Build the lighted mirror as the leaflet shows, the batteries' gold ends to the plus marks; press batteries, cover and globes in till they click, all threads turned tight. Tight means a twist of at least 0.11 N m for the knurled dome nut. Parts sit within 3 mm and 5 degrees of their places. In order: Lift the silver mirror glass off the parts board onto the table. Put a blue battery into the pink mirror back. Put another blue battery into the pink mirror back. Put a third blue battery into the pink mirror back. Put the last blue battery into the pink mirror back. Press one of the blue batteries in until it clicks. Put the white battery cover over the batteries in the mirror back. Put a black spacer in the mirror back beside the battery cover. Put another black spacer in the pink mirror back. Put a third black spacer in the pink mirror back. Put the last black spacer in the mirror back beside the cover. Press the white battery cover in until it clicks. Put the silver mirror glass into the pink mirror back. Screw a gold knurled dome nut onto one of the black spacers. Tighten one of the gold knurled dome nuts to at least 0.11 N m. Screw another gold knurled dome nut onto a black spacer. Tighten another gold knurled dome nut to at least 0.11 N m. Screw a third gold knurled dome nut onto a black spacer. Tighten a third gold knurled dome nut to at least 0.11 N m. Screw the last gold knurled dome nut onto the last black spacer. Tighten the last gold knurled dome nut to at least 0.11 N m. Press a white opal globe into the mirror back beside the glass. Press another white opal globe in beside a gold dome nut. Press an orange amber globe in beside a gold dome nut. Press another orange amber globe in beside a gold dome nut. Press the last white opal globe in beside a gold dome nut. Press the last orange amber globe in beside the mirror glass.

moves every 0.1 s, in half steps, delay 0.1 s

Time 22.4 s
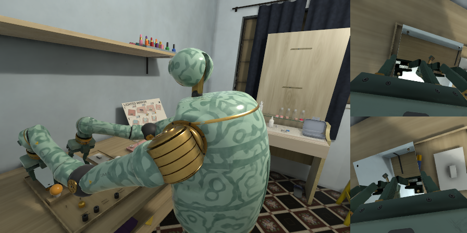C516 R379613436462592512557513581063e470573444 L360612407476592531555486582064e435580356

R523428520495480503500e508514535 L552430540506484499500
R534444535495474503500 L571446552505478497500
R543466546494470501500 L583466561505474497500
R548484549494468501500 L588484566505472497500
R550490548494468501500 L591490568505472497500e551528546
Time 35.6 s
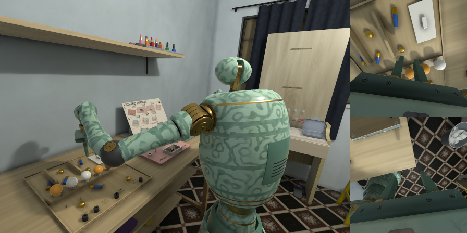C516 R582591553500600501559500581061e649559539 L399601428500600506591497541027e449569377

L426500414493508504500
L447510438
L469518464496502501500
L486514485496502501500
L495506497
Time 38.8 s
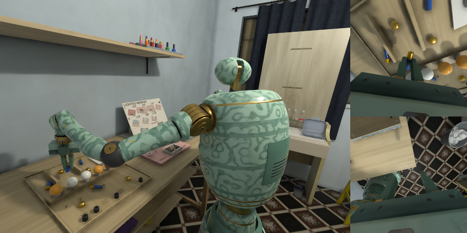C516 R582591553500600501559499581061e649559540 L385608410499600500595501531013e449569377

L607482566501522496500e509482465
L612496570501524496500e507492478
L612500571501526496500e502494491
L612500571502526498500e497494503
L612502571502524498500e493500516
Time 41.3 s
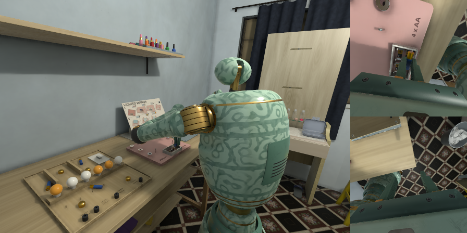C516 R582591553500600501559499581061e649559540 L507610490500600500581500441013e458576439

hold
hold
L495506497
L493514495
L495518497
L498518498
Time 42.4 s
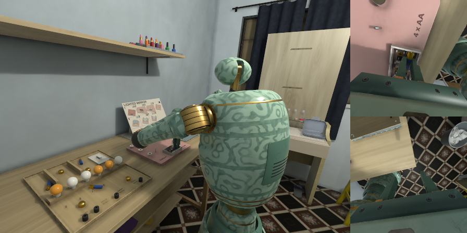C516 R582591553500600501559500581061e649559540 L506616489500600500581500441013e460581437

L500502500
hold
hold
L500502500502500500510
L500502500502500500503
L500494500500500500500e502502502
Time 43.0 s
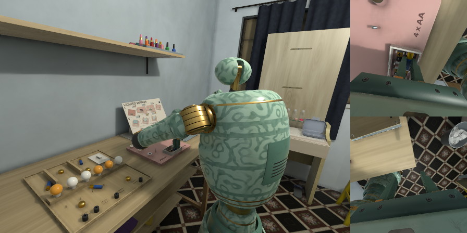C516 R582591553500600501559500581061e649559540 L506617489500600500581500441013e460582436

L502480500
L498466498
L490460494
L478450484
L463438473500504500500
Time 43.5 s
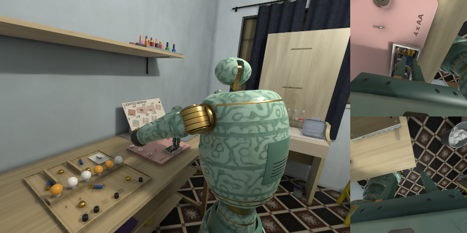C516 R582591553500600501559500581061e649559540 L505611489499600500581501441016e458577437

L441444458500516500500
L420468444500534498500
L405488433500550498503
L398498428500562500500e468492382
L398500428500568502500e478494382
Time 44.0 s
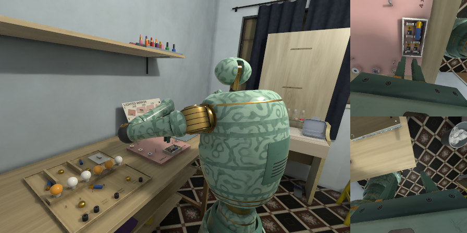C516 R582591553500600501559500581061e649559540 L491601479500600501569500428017e447569421

L399500430500568502500e491502385
L401502430498568500500e503506393
L398502428498568500500e506492396
L403500431500568502500e510484406
L408500436500568502500
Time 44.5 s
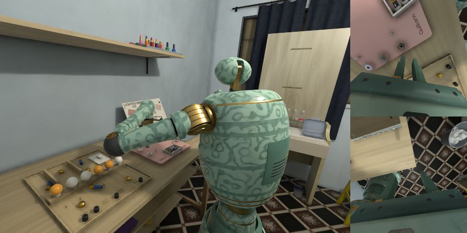C516 R582591553500600501559500581061e649559540 L464601460501600501516500401019e445568391

L423500447500558502500
L444500459498542500500
L464500475498524500500
L483500489500510502500
L497500497
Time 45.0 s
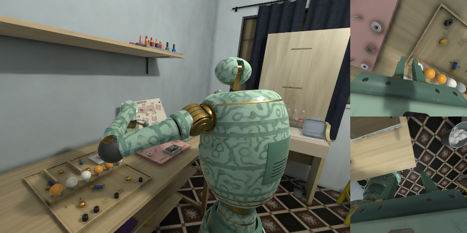C516 R582591553500600501559500581061e649559540 L443601446501600500466501406019e448565376

hold
L502500500498500500500
hold
hold
hold
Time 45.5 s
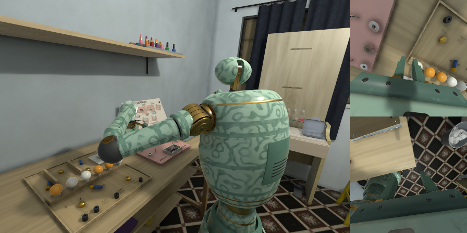C516 R582591553500600501559499581061e649559540 L443601446500600500464500407019e448565376

B501501504
B505504515
B510508531
B515512546
B519515557
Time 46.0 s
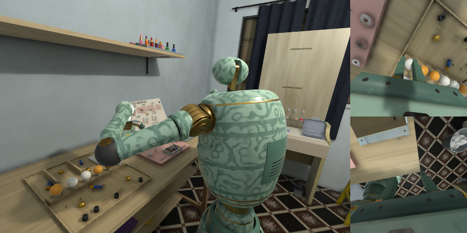C516 R570591553499600501553500585061e641559543 L438601438500600500470500404019e447565371

B521517563
B522518565
B521517565
L500500498 B519515558
B515512547
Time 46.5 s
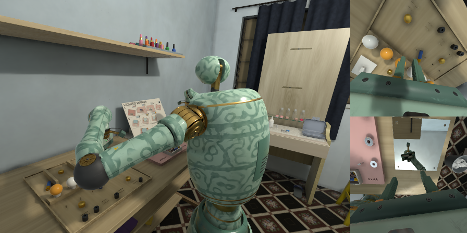C516 R524591550500600501532499595061e597559556 L422601407500600500493500400019e447565344

B511509531
R504498501500500500500 B505504515
hold
R504500501
hold
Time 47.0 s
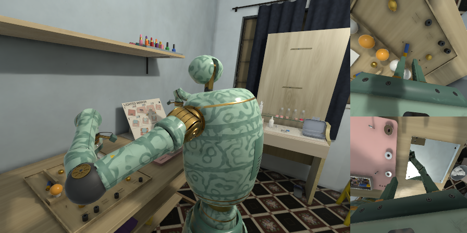C516 R509591547500600501525499597061e576559559 L419601396500600500501500400019e449565333

hold
hold
hold
L501516506
L498536511
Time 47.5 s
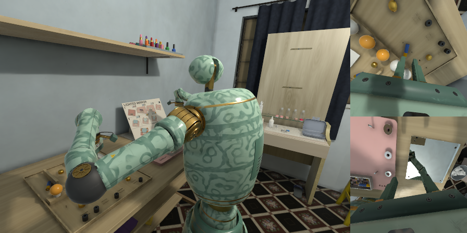C516 R510591546500600501525499597061e577559559 L419601396500600500501500400019e449565333

L498556511
L499568506500502500500
L500566502e523554509
L502556500e523548509
L502540500
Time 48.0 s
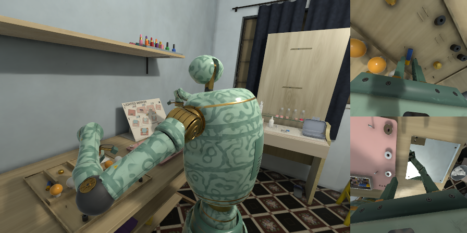C516 R509591546500600501525499597061e577559559 L419617399501600500500500400019e452576336

L500526500
L500514498
hold
hold
hold
L502498500500500500481
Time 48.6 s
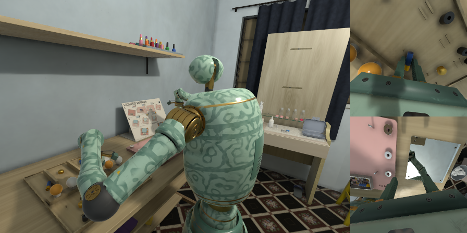C516 R509591546500600501525499597061e577559559 L419622398500600500500500400019e455581337

hold
hold
hold
L502488502
L505466505500502500500
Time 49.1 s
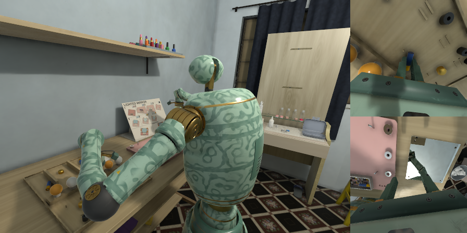C516 R509591546500600501525499597061e577559559 L419622398500600500500500400013e455581337

L511438512500510500500
L519410520500522500500
L537410537500538500500
L560430560502552498500
L579456581502564498500e453480557
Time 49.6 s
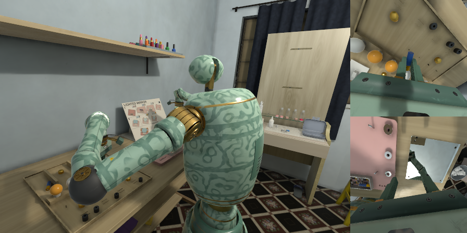C516 R509591546500600501525499597061e577559559 L425604405499600500480500402013e447570338

L590480593502570498500e451488574
L595494596502570498500e452496590
L597500595502570498500e457500604
L597500595502572500500e462496617
L597498597502574500500e471496629
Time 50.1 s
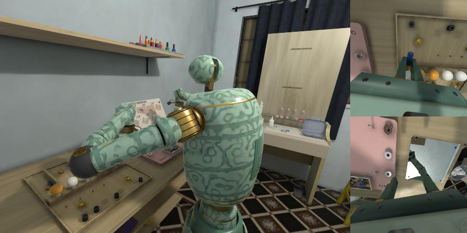C516 R509591546500600501525499597061e577559559 L446600426500600499430499428013e435567358

L597498597502574498500e482498639
L597498597502572498500e497504642
L597500597502572498500e512500645
L597498597503572497500
L599498597503572497500e540504636
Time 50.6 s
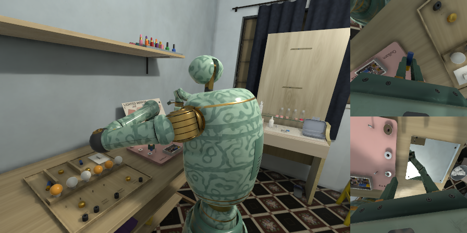C516 R509591547500600501525499597061e577559559 L473600454500600499400499493013e432566395

L597498597503572497500e553504630
L589510589502566500500e561512611
L578530577504558499500e566530584
L557546553503546497500
L528552525502532498500
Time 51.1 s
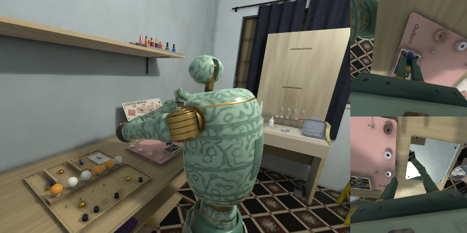C516 R510591547500600501525499597061e577559559 L495604477499600499413500549013e445568426

L510542506502518500500
L502522502
hold
hold
hold
hold
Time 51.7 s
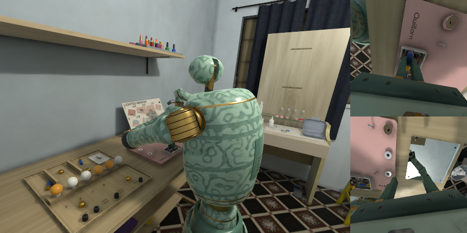C516 R509591547500600501525499597061e577559559 L497611479500600500419500559013e451577427

L506506501
L509512502
L506516501
L504516499
L502516498
L500516498
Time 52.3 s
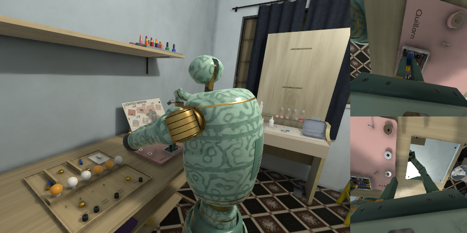C516 R509591547500600501525499597061e577559559 L498614479500600500419500559013e453580427

L500516500
L502514500
hold
hold
hold
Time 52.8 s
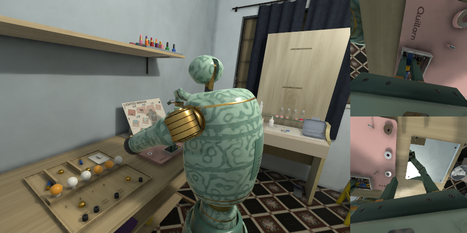C516 R509591547500600501525499597061e577559559 L499618479500600500419500559013e454583425

L500500498500498500510
L500500500500498500503
L500492500
L502478498
L500472498
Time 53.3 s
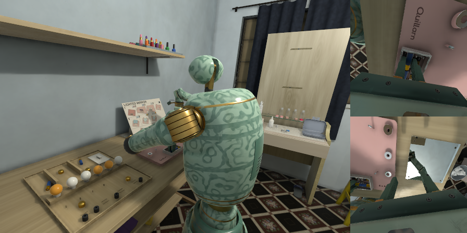C516 R509591546500600501525499597061e577559559 L498617479500600500419500558016e454583425

L496474499e493484504
L491472498
L489464496
L480456494500492500500
L469452490500480500500
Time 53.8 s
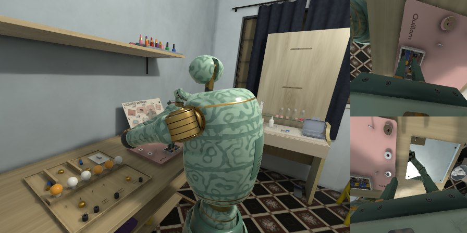C516 R509591547500600501525499597061e577559559 L496608478500600500419500558016e450576427

L454456488500468500500
L441470482500456500500
L430484481498442500503
L426496480498428498500e464480447
L426500480498420500500e468484446
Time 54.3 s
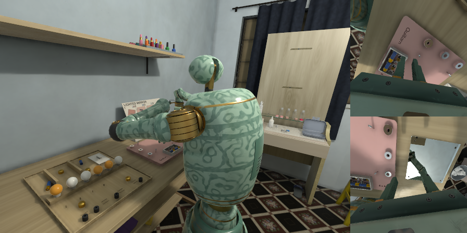C516 R509591546500600501525499597061e577559559 L482600474500600500402500522019e440564419

L425500478498412500500
L425500478498410502500
L425500478500410502500
L428500479500412500503
L426498480498410500500e483480452
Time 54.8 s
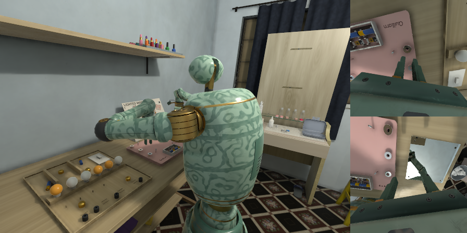C516 R509591547500600501525499597061e577559559 L462601469500600500417500444019e432559405

L424498480498408500500
L428500479498410500500
L425500478498410502503
L425500478498410502500
L426498480500410500500
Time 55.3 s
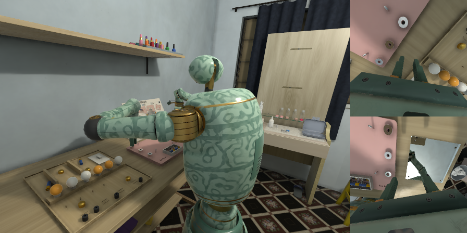C516 R509591546500600501525499597061e577559559 L442601463500600500487500401025e429553393

L426498480500408500500
L428500479498410502500
L426500480498410502500
L426500480498410500503
L425498478500410500500
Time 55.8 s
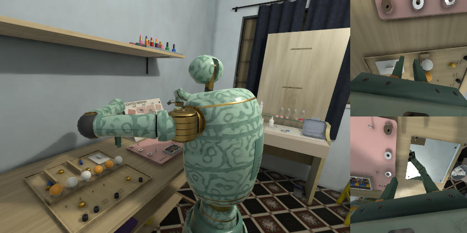C516 R509591546500600501525499597061e577559559 L422601458501600500565500424025e428547386

L426498480500410502500
L426500480498410502500
L426500480498410500500
L426500480498410500500
L428498479500416502500
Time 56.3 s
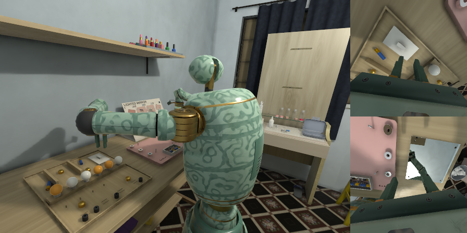C516 R509591547500600501525499597061e577559559 L402601452501600500600499498028e427544384

L426498480500424502500
L428500479498436502500
L432500480498448502500
L443502484500464502500
L454506486500478500500
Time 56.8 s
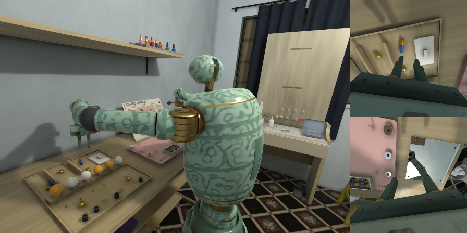C516 R509591547500600501525499597061e577559559 L382601447500600500583500556028e428543389

L469512490500488500500
L487518497
L496516499
L500508500
hold
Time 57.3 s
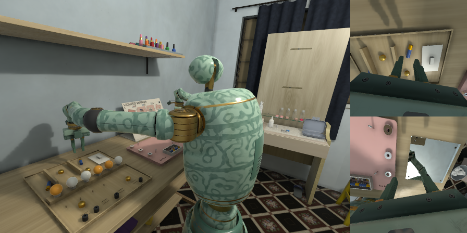C516 R509591546500600501525499597061e577559559 L377604445501600500578499562028e428545394

hold
hold
hold
L500514502500502502500
L501530504
L501548504498502500500
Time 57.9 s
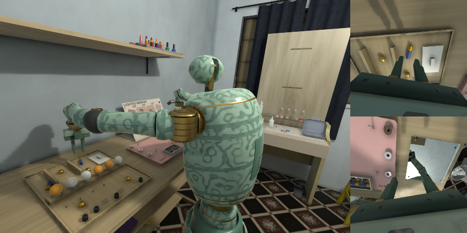C516 R509591546500600501525499597061e577559559 L377607446500600500579500561028e428546394

L501556504498502500500
L502552502
L502540500
L500530498
L500522498
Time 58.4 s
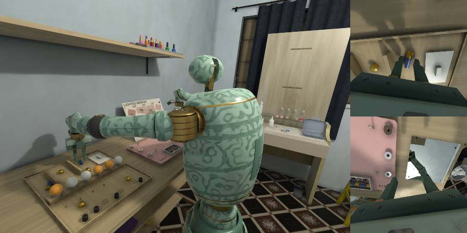C516 R509591546500600501525499597061e577559559 L377618446500600499580501561028e429553398

L500512500
hold
hold
hold
L502498500500500500472
hold
